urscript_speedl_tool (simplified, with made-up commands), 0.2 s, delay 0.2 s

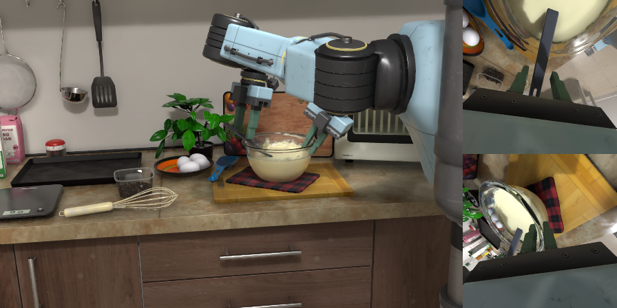R 189 401 1446, -43 85 30, 70 53 -48, 14. L 21 354 1428, -20 97 -15, 58 0 -81, 44. Camera 518, -1 28 96, 100 3 0

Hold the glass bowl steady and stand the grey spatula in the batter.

right: speedl(in_tool([-0.003, 0.001, 0.000, 0.00, 0.00, 0.00]), a=5)
right: rq_move(153)
left: speedl(in_tool([-0.014, 0.000, -0.036, 0.00, 0.00, 0.00]), a=5)
left: rq_move(153)
